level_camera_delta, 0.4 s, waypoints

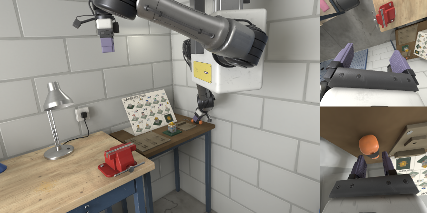R 264 587 1664, -41 80 43, -73 0 -69, 42. L -198 -3 851, 0 100 0, -16 0 99, 94. Base. Camera 618, -2 27 96, 100 6 0

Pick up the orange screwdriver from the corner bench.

R502518500501501500500 B500500500
